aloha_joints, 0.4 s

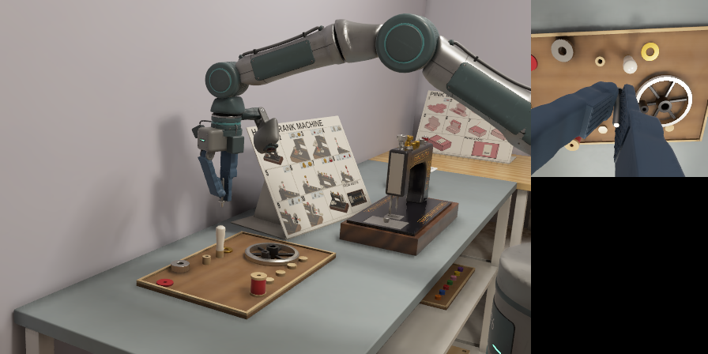R joints 15 53 57 0 69 -152, 726 -180 159, 0 0 -100, -67 -74 0, 4. Torso joints 167. Base. Camera 498 1157 521, 10 -97 -23, -99 -11 5
[0.256, 0.931, 0.996, 0.005, 1.211, -2.660, 0.05, 0.167, 0.000, 0.000, 0.000]

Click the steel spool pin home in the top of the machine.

[0.345, 0.782, 1.117, 0.003, 1.246, -2.627, 0.00, 0.167, 0.000, 0.000, 0.000]
